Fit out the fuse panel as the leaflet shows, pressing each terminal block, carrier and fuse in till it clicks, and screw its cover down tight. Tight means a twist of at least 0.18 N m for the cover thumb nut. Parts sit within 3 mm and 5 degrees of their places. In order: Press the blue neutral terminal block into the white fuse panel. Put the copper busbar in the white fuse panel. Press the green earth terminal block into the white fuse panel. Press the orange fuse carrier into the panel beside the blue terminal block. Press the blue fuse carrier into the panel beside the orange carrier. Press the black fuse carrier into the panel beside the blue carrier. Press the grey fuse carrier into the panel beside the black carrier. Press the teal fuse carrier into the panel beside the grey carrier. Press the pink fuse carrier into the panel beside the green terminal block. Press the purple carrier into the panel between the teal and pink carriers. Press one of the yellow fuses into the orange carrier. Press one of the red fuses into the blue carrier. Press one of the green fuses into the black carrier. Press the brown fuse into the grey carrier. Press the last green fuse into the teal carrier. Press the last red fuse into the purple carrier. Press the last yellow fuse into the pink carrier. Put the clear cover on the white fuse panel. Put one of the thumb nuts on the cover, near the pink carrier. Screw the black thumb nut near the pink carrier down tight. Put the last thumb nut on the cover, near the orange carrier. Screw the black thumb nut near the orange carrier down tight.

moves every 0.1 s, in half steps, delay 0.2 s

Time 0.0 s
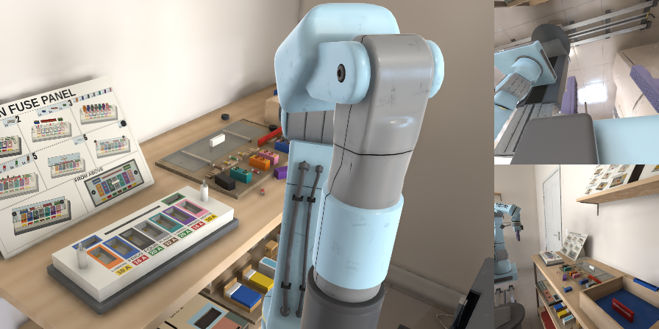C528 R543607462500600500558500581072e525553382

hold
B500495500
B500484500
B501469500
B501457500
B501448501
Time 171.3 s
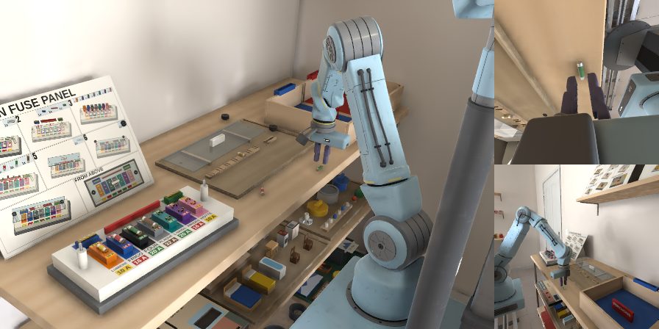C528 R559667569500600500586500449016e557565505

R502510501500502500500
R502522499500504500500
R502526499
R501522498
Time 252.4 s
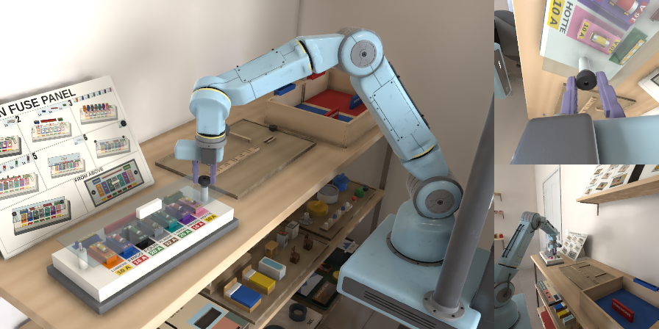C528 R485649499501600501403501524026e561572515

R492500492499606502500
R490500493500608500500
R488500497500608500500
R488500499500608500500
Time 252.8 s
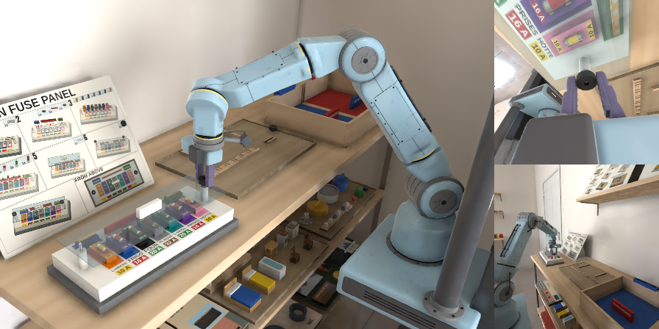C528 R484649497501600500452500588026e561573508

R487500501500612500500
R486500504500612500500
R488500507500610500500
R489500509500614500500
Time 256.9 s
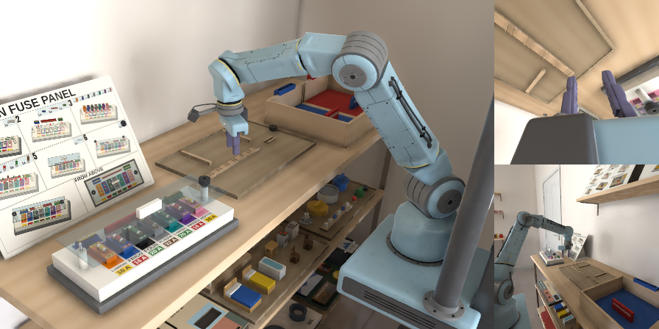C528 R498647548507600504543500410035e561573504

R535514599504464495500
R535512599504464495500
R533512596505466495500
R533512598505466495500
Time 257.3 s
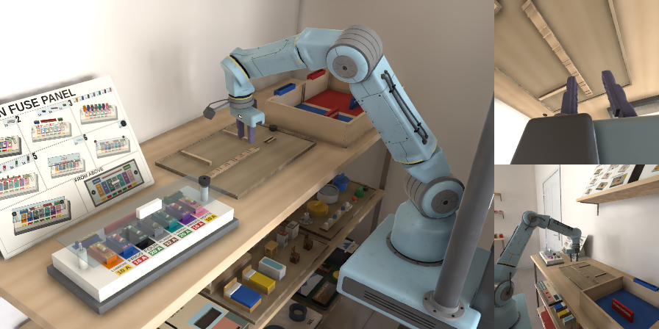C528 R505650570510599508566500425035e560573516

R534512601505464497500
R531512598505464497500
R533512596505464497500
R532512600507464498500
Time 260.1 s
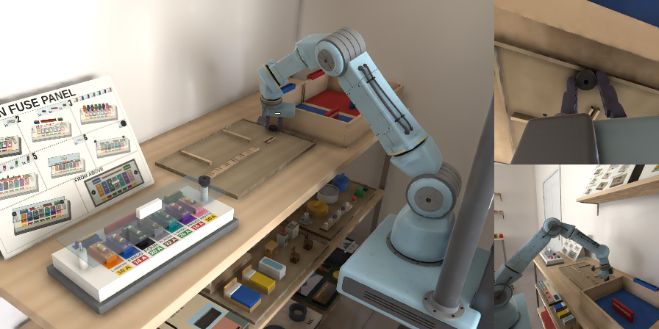C528 R526670630503597526599500490026e561582553

hold
hold
hold
R500482500
R500462500
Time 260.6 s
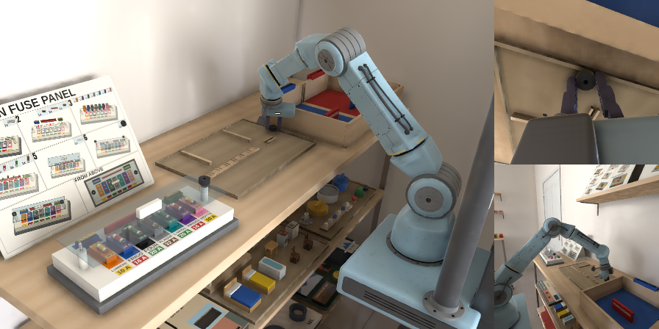C528 R526670630503597526599500490025e561582553

R500456500
R500464500
R500478500
hold
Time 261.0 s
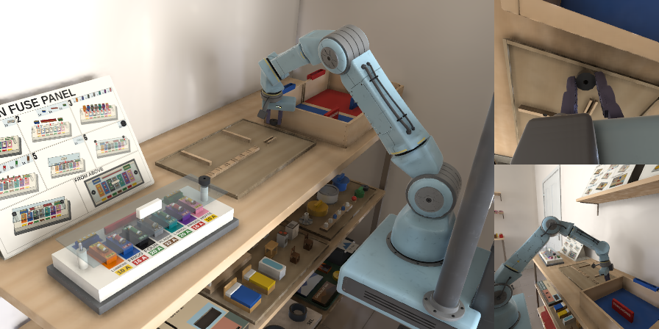C528 R526663630503597526599500490025e563580552

hold
hold
B500501500
B500506500
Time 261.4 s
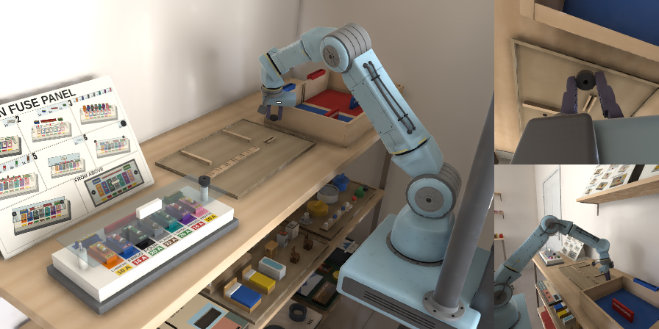C528 R526661630503597526599500490025e563579552

B500514500
B499524500
B499533500
B499541500
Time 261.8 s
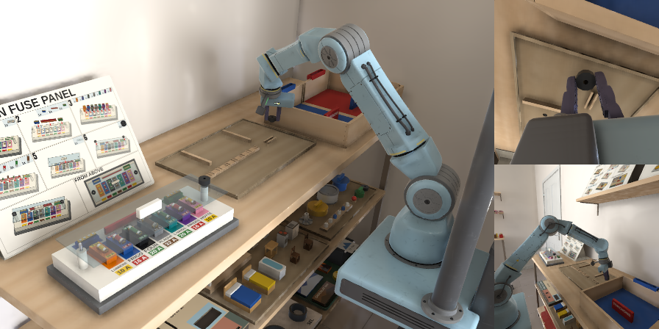C528 R523661625503597526599500490025e560579547

B499548500
R501498498 B499555501
B498561501
B498563500
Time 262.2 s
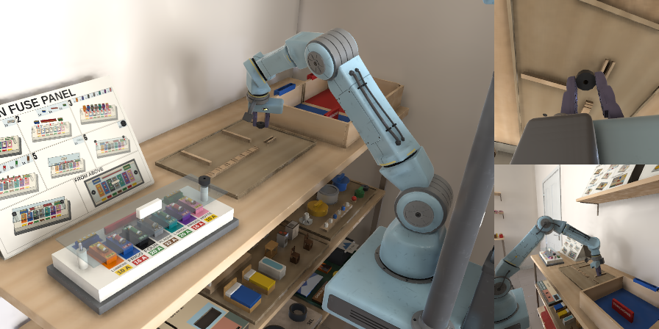C528 R511661608503597526599500490025e548579530

B499563500
B499565500
B498563501
B498560501
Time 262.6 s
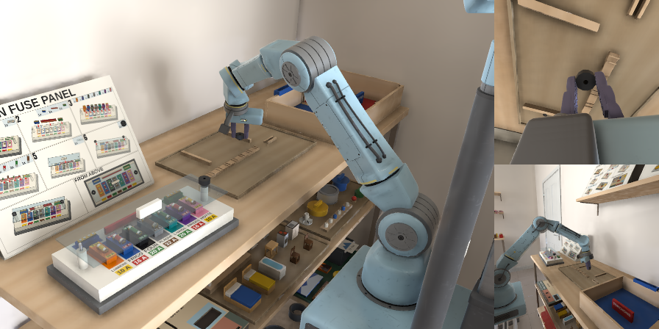C528 R494661584503597526599500490025e532579506

B499557500
B499552500
B499544500
B499536500
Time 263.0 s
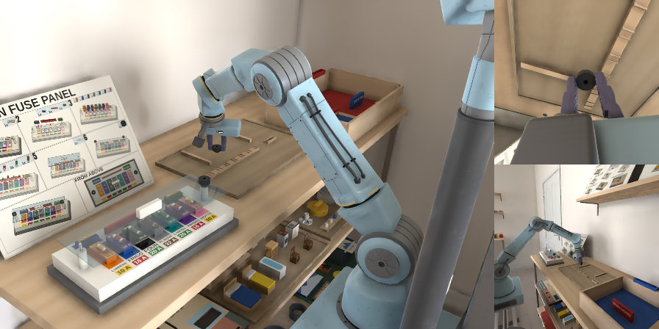C528 R480661564503597526599500490025e517579485

B499527500
B500519500
B500509500
hold
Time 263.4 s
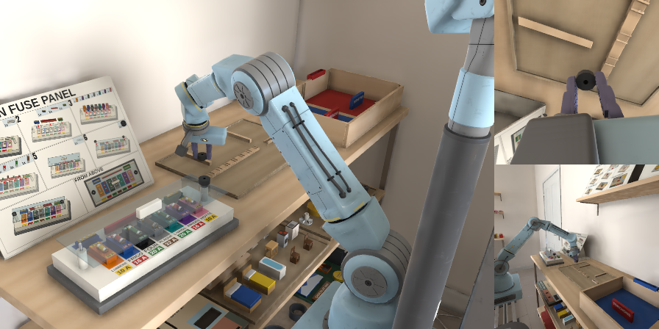C528 R472661553503597526599500490025e510579475

hold
hold
hold
R499478498500498500500
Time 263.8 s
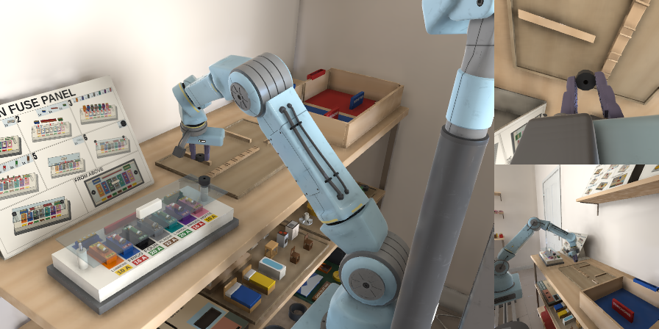C528 R472661553503597526599500490025e510579474

R497456489500496500500
R488454461500484500500
R477466435500472500500
R469476419500464500500
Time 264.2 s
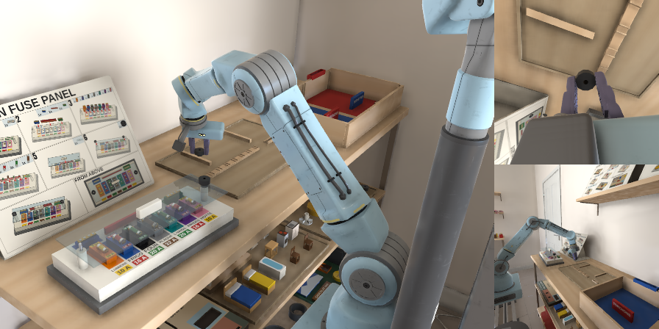C528 R471654549501597526600500496025e512576471

R470486417500464500500
R471490419500464500500
R469488419500464500500
R470488417500464500500
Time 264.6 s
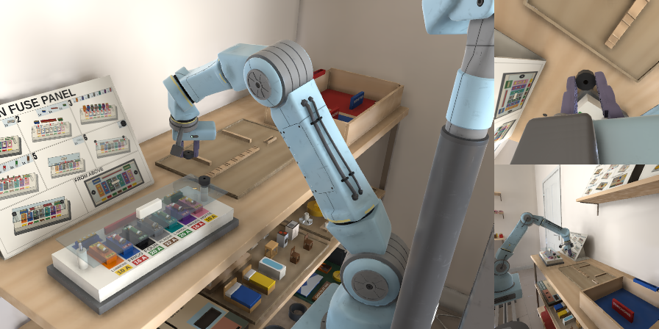C528 R464650531494597525597500523025e518569461

R470490417500464500500
R471490417498464499500
R471488417498464499500
R471488419500464500500
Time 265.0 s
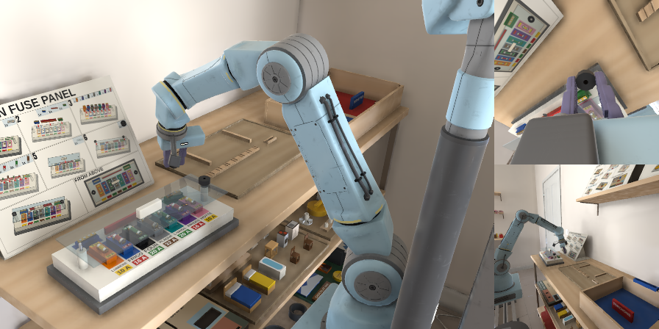C528 R458647512487597523587500549025e523564454

R470490417500464500500
R470490417500464500500
R471488419500464500500
R470488415500464500500
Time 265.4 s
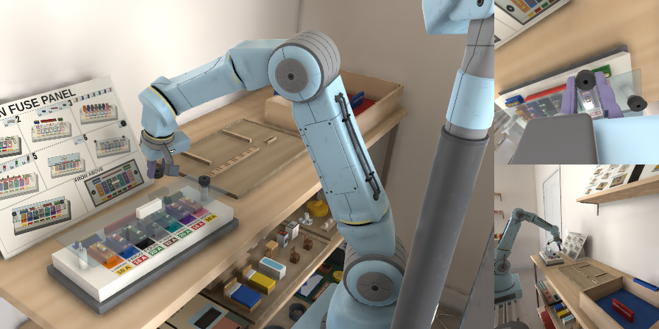C528 R452645496482597519573500569025e526562450

R470488415500464500500
R470490415500464500500
R470490417500462500500
R471488417500462500500
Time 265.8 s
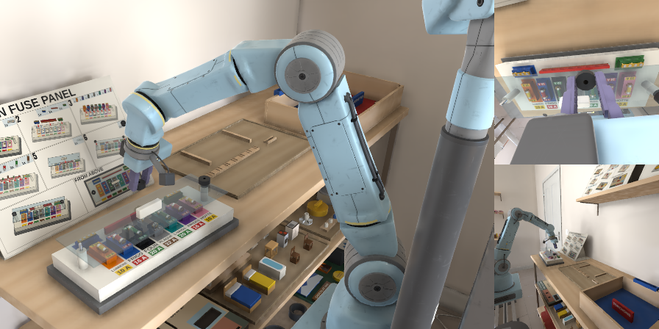C528 R444642475477597513548500588025e528561445

R473488418500464500500
R471488417500466500500
R470490417500464500500
R470490415498464499500
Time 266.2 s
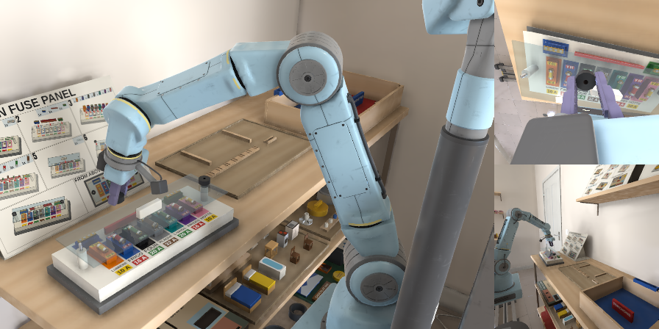C528 R438640456475597506522499598025e527561442

R472490415498464501500
R474498422499466502500
R477508433500470500500
R486520461500484500500
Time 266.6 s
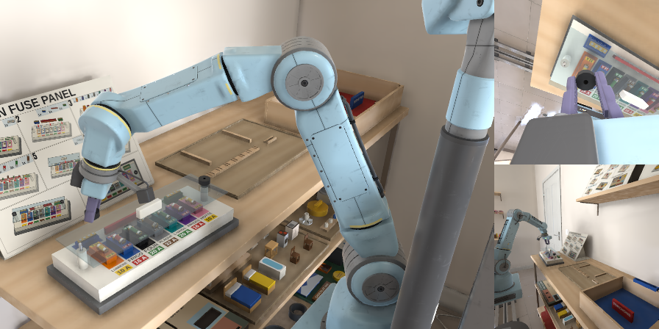C528 R432638438474597499494500600025e523562439

R496526486
R500524500500500500500
R499518502
R500510500
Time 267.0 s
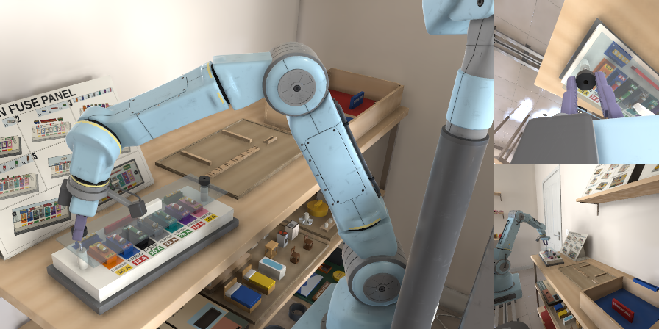C528 R430643433474597497487500599025e520564438

R500502500
hold
hold
hold
hold
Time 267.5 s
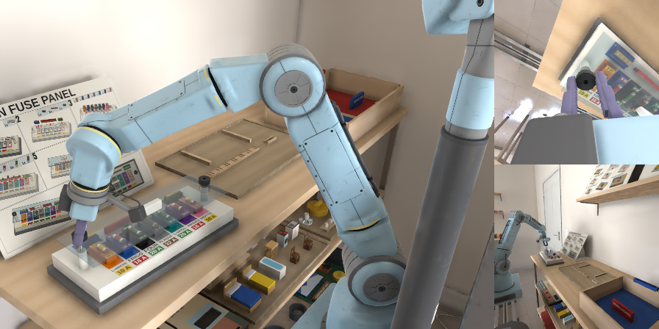C528 R430644433474597497487500599025e519564438

R501500502
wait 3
R500504500
R500508500
R499512498
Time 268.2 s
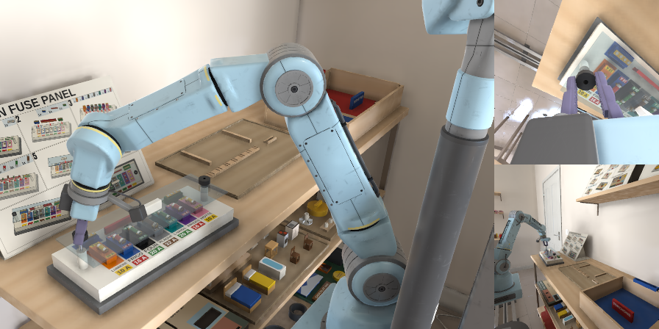C528 R430644433474597497487500599025e519564438

R501512498
R500512500
R500512500498500499500
R500508500
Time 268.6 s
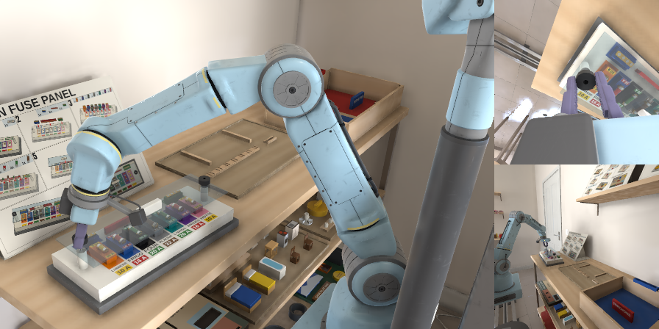C528 R430647433474597497487499599025e519565438

hold
hold
R500500500500504500500
R500500500500512500500
